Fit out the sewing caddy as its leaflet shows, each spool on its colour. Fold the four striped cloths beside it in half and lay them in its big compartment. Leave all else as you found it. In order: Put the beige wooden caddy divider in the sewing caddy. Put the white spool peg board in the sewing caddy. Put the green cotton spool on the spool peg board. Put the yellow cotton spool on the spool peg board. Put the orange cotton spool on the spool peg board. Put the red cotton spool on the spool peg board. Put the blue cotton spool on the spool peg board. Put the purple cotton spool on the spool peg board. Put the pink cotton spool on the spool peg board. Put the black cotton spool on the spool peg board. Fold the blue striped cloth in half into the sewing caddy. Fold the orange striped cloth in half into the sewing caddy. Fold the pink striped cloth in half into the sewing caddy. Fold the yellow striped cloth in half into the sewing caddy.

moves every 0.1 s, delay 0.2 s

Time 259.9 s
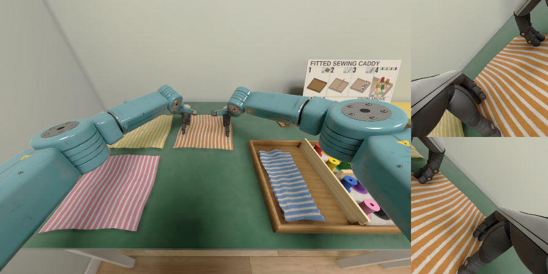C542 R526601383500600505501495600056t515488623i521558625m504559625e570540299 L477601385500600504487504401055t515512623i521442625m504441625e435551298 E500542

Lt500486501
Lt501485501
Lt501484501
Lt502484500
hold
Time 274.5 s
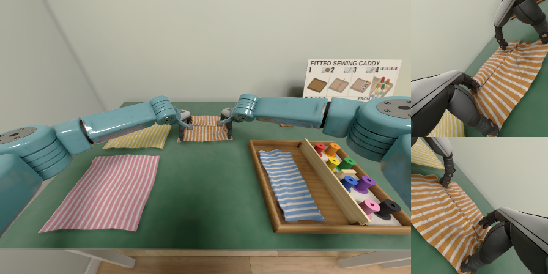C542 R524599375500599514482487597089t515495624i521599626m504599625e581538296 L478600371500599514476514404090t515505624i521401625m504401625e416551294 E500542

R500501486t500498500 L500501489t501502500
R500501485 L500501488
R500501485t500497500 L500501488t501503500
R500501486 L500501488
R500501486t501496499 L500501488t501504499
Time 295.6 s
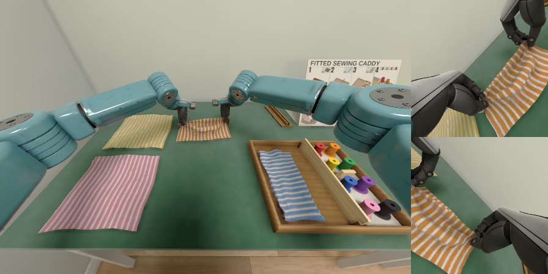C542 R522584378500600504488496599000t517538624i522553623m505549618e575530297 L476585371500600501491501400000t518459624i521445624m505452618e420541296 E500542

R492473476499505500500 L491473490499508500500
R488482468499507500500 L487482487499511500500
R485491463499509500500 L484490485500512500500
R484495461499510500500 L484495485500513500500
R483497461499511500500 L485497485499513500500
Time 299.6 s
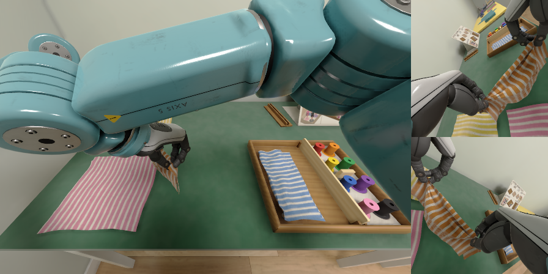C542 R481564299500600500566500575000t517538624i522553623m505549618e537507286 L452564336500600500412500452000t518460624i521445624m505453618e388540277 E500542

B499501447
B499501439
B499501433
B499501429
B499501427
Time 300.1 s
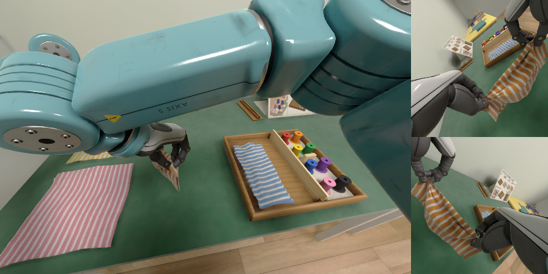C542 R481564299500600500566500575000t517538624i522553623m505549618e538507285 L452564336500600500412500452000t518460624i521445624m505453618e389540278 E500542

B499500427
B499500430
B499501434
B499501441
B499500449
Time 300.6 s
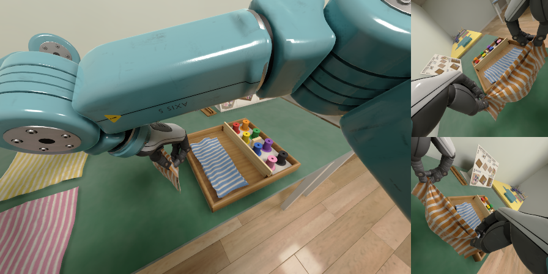C542 R481564299500600500566500575000t517538624i522553623m505548618e538507285 L452564336500600500412500452000t518460624i521445624m505453618e388540278 E500542

B500500459
B500500471
B500500483
hold
hold
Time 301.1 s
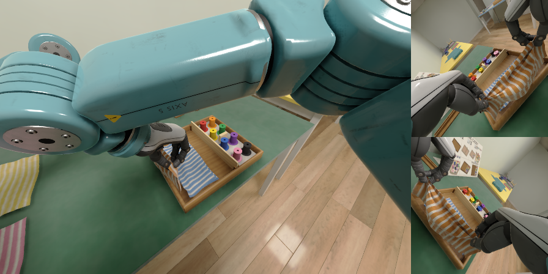C542 R481564299500600500566500575000t517538624i522553623m505548618e536507286 L452564336500600500412500452000t518460624i521445624m505453618e387540276 E500542

hold
hold
hold
hold
hold
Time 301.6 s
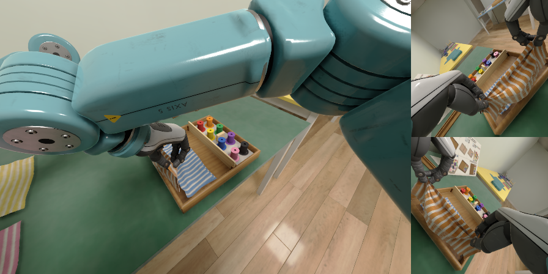C542 R481564299500600500566500575000t517538624i522553623m505548618e536507286 L452564336500600500412500452000t518460624i521445624m505453618e386540275 E500542

hold
hold
hold
hold
hold
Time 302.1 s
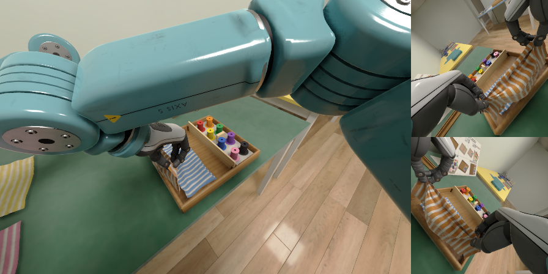C542 R481564299500600500566500575000t517538624i522553623m505548618e536507286 L452564336500600500412500452000t518460624i521445624m505453618e386540275 E500542

R505500504 L505500504
R510501508 L510501508
R516502513 L517502513
R520502515 L520502515
R522502516 L521502516
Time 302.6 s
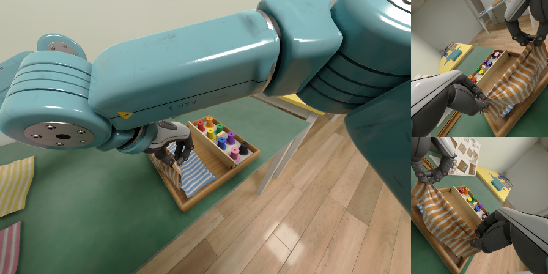C542 R485565302500600500566500575000t517538624i522553623m505548618e540507288 L456565339500600500412500452000t518460624i521445624m505453618e390540279 E500542

R522502517 L521502517
R521502517 L521502517
R521502517e521495501 L522502517
R522502516e519489497 L522502517
R522501516e518485494 L521501516
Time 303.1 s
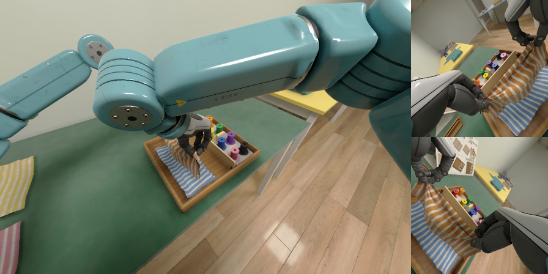C542 R497566311500600500566500575000t517538624i522552623m505548618e551507290 L467566348500600499412500452000t518460624i521445624m505453618e401540287 E500542

R521501517e517488495 L521501516501500500500
R521502517e518495498 L521503517
R521504516e518501501 L521505517
R520507515e517504502 L519508515
R514514510 L513514510
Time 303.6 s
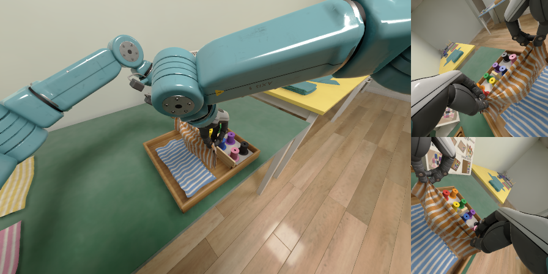C542 R508567320500600500566500575000t517538624i522552623m505548618e561503289 L478567357500600500412500452000t518460624i521445624m505453618e414539294 E500542

R506521504 L506521505
R495522497501500499500 L496522497501500499500
R486519490502500498500 L487518490502500498500
R482515486502500498500 L482515486502500498500e471510488
R481514485502500498500 L481514485502500498500e472508487
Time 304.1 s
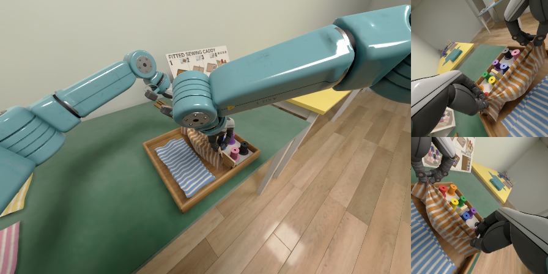C542 R509576320501600501566498575000t517538624i522552623m505548618e560507291 L480576358501600501412501452000t518460624i521445624m505453618e413544293 E500542

R482515485501500498500e476513504 L482515485501500498500
R482515486501500498500e480520506 L481516486501500497500
R482516486502500498500e479523506 L482516486501501497500
R482516486502500498500e478525505 L482515486502501498500
R482515486502500498500e479526504 L482515486502500498500
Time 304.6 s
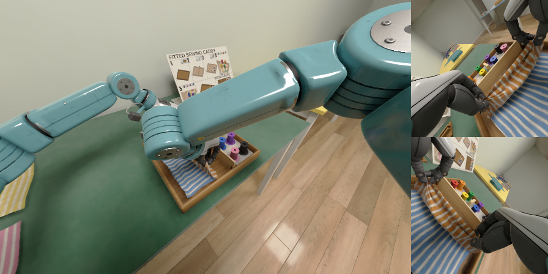C542 R500584313505600504566493575000t517538624i522553623m505548618e548514293 L470584350505600504412507453000t518460624i521445624m505453618e399550285 E500542

R482515486501500498500e479526502 L482515486501500498500
R484514487501500498500e481526501 L484514488501500498500
R486512489e484524500 L486512490501500498500
R489510491501500499500e488520500 L489510491
R492507494e491514499 L492507494
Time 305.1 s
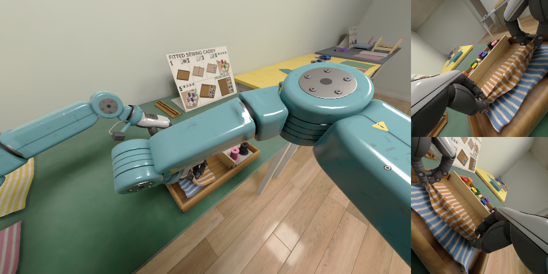C542 R491592306509599507566489574000t517538624i522553623m505548618e538528295 L462592343509599507413511453000t518460624i521445624m505453618e389554276 E500542

R496504496e494507499 L496504497
R499501499e499502500
hold
hold
hold
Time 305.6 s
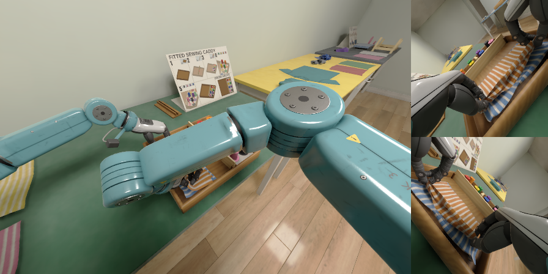C542 R489594304509599507566488574000t517538624i522553623m505548618e536532294 L459594342509599507413512453000t518460624i521445624m505453618e387555274 E500542

Rt498492500i499512503m499517508 Lt496511501i500491502m498481509
Rt497486500i498518503m498524509 Lt496517500i500486501m498474509
Rt497484499i498520502m498527508 Lt495519500i500484501m497471508
Rt499492500i499508501m499509502 Lt499509500i500493500m499490501
Rt500499500i501499500m501498499 Lt500501500i501500500m501502499
Rt501503500i501496500m501493498 Lt501496500i500503500m501507498
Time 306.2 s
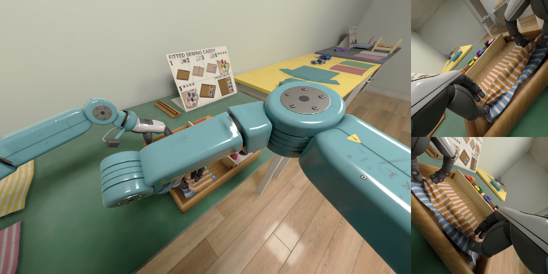C542 R489594304509599507566488574030t515525624i520570626m503572627e536532294 L459594342509599507413512453031t514475624i521431625m503427627e387555274 E500542

Lt501497500m501505499
hold
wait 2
R499499499 L499500499
R497498497 L496499497
R494497495499500501500 L494497495499500501500
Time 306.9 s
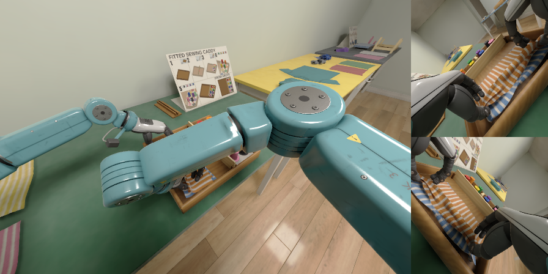C542 R489594304509599507566488574024t515527624i521567626m504567625e536532294 L459594342509599507412512453025t515473624i521434625m504433625e387555274 E500542

R492495494498500502500 L492494494498500502500
R493492495498500503500 L494491495498500503500
R497488497498500503500 L497488497498500503500
R500486500498500503500 L500487500498500503500
R502486502498500503500 L502486502497500503500
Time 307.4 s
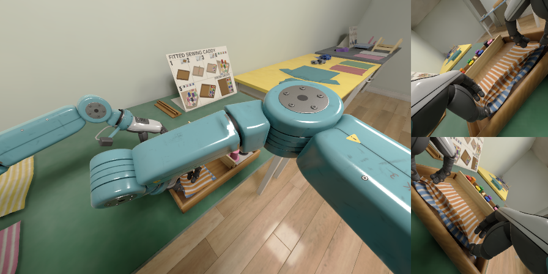C542 R486591302506600505566492574024t515527624i521567626m504567625e535530294 L456591339506600505412508453025t515473624i521434625m504433625e386552273 E500542

R503487503 L503487502
R505488504499500501500 L505487503499500501500
R505488504499500501500e509486500 L505488504499500501500
R506488505499500501500e509483499 L506488505
R506488504499500501500e509485499 L506488505500500501500
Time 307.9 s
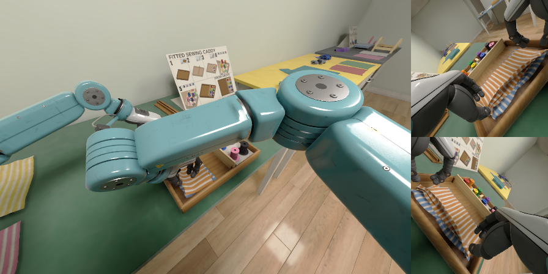C542 R487585303502600502567497575024t515527624i521567626m504567625e539527294 L457585340503600502412503453025t515473624i521434625m504433625e388550276 E500542

R506488504 L505488505499500501500
R506488505499500501500 L506488504499500501500
R505490504e508490499 L505490504
R504492503e504487497 L504491503500500501500
R503494502e504488497 L503493502
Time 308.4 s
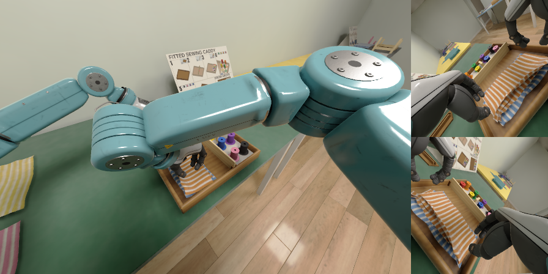C542 R490577305500600500567500575024t515527624i521567626m504567625e544519294 L460578342501600500412501452025t515473624i521434625m504433625e393546281 E500542

R502496502e503492498 L502496502
hold
hold
hold
L502505496t500504500i500496500m500496500
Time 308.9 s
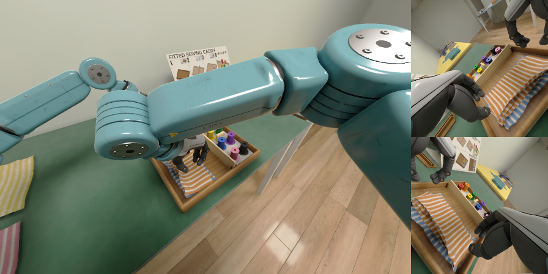C542 R491575306500600500567500575024t515527624i521567626m504567625e545516293 L462575343500600500412500452025t515473624i521434625m504433625e394545282 E500542

L504510492500499500500
L506515488500498500500i500496500
L507518486500497500500
L508521485500497500500e493505493
L507521486500498500500
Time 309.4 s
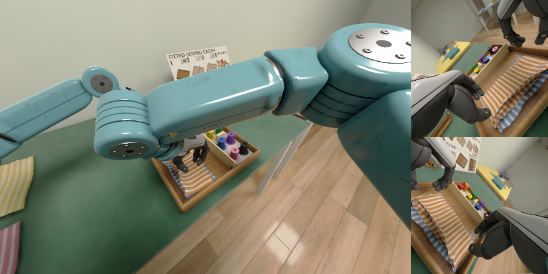C542 R491575306500600500567500575024t515527624i521567626m504567625e545516293 L464581339500600500413500450032t515477624i521429625m504430625e392547280 E500542

L505523490
L503524494500499500500
L501520498
L500513499
L500507500
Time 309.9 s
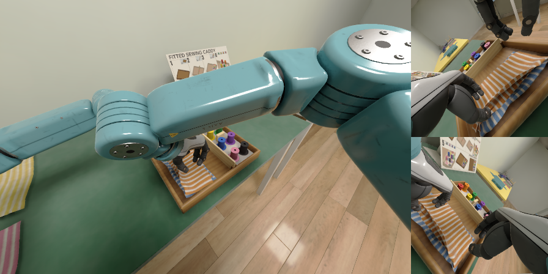C542 R491575306500600500567500575024t515527624i521567626m504567625e545516293 L466592334500600500415500448033t515477624i521429625m504429625e390552278 E500542

hold
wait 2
Lt500493501i501505501m500505501
Lt501491500
Lt501490500m500505501
Lt502488498i500505500m500506500
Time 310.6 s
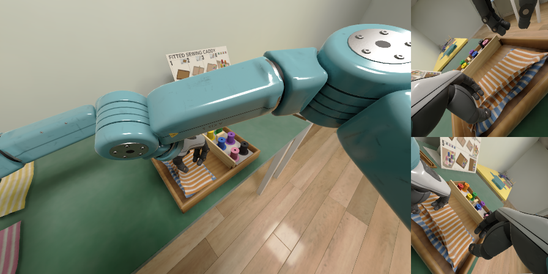C542 R491575306500600500567500575024t515527624i521567626m504567625e545516293 L466594334500600500415500448028t515474625i521431626m504431626e390553278 E500542

Lt502488498i500505500m500506500
Lt502488498i500505500m500507500
Lt501491498i499506499m500506499
Li499505499
hold
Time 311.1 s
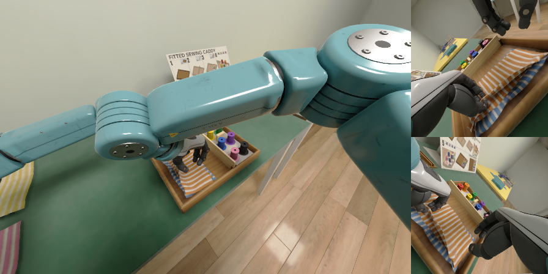C542 R491575306500600500567500575024t515527624i521567626m504567625e545516293 L466594334500600500415500448003t518457623i522438626m504440626e390553278 E500542

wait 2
L498500499
L495500498
L492499496
L490499495
L489500494
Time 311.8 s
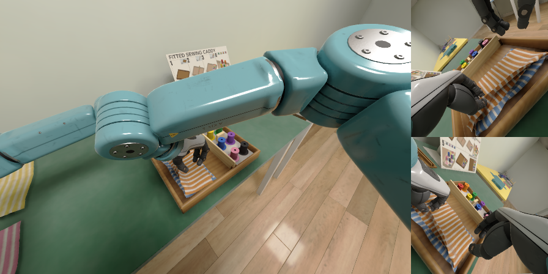C542 R491575306500600500567500575024t515527624i521567626m504567625e545516293 L465594334500600500415500448000t518455622i521441626m504443626e389552276 E500542

L489500494
L490500495
L492500497
L495500498
hold
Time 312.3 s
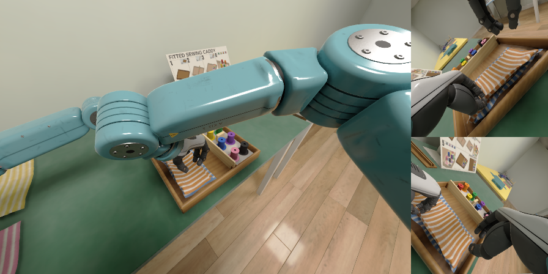C542 R491575306500600500567500575024t515527624i521567626m504567625e545516293 L460594331500600500415500448000t518455622i521441626m504443626e385552272 E500542

hold
hold
L501499501t497516503i500497500m500494500
L502499501t496522502i500493499m500490499
L502499502t497520502m500491500
L501498502t499509501i500496500m500496500
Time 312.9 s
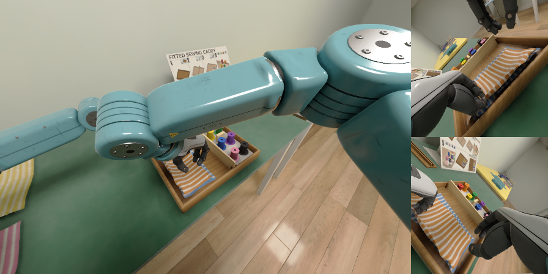C542 R491575306500600500567500575024t515527624i521567626m504567625e545516293 L459594331500600500415500448006t517461623i521440626m504440625e385552272 E500542

L499497500t499507501
L498495499m500501500
L498491498t499507501
L498488498
L499486499t500505501
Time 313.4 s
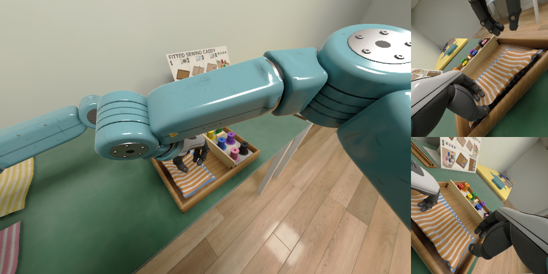C542 R491575306500600500567500575024t515527624i521567626m504567625e545516293 L459592331500600500415500448022t515471624i521435626m504434625e385551273 E500542

L500484501t501499500
L500480505499501500500t501497500
L500477511500502500500t501496500
L500478518500503500500e510489512
L499482522500503500500e512490513
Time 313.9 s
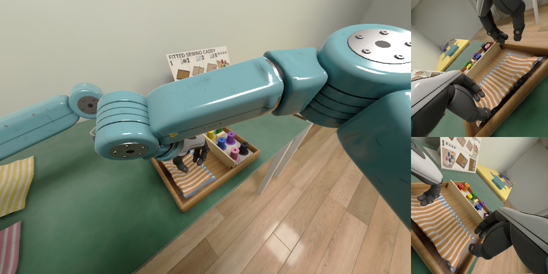C542 R491575306500600500567500575024t515527624i521567626m504567625e545516293 L459583332500600500414500449024t515474625i521435626m504435625e386548275 E500542

L499487519500503500500
L500492512
L500496505
hold
hold
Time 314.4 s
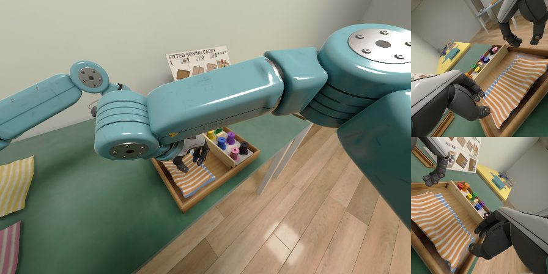C542 R491575306500600500567500575024t515527624i521567626m504567625e545516293 L459575341500600500412500453022t515472625i521435626m504435625e391545280 E500542

hold
B500500502
B500500508
B499500517
B499500526
B499500534
